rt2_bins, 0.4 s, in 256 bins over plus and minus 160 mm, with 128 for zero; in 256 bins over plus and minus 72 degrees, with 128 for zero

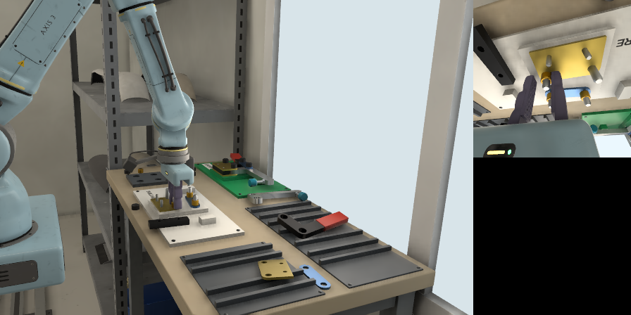R 420 -15 29, 1 0 -100, 0 100 0, 23. Base. Camera 160 -897 352, 41 88 -24, 91 -42 3

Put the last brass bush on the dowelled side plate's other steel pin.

0 128 131 140 128 128 129 172 128 128 128
